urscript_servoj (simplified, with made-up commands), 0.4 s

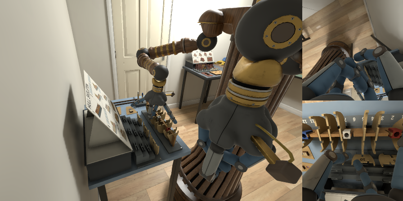R joints 44 75 -101 130 66 -97 44, 500 -123 130, 7 -10 -99, 73 68 -1, 12, tips 0 -16 179, 146 0 158, 0 16 178, -145 0 158. L joints 73 93 -79 115 98 -99 -117, 581 412 357, -1 0 -100, 94 35 -1, 5, tips 0 17 168, -25 0 113, -1 -7 177, 15 0 151. Torso joints 382. Base. Camera 812 545 645, -36 -80 -49, -92 39 4
right: servoj([0.7639, 1.3011, -1.7639, 2.2725, 1.1586, -1.6930, 0.7739])
right: rq_move(240)
right: set_thumb([0.000, -0.016, 0.179])
right: set_index([0.146, 0.000, 0.158])
right: set_middle([0.000, 0.016, 0.178])
right: set_ring([-0.145, 0.000, 0.158])
left: servoj([1.2714, 1.6274, -1.3747, 2.0003, 1.7042, -1.7304, -2.0421])
left: rq_move(249)
left: set_thumb([0.000, 0.017, 0.168])
left: set_index([-0.025, 0.000, 0.113])
left: set_middle([-0.001, -0.007, 0.177])
left: set_ring([0.015, 0.000, 0.151])
set_torso([0.382])
set_base([0.000, 0.000, 0.0000])

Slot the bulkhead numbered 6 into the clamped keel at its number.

right: servoj([0.6347, 1.3146, -1.7344, 2.1726, 1.2109, -1.7090, 1.0959])
right: rq_move(239)
right: set_index([0.145, 0.000, 0.158])
right: set_middle([0.000, 0.016, 0.179])
left: servoj([1.2717, 1.6279, -1.3736, 2.0004, 1.7055, -1.7307, -2.0420])
left: rq_move(248)
left: set_thumb([0.000, 0.017, 0.169])
left: set_index([-0.026, 0.000, 0.113])
left: set_middle([0.000, -0.008, 0.177])
left: set_ring([0.018, 0.000, 0.149])
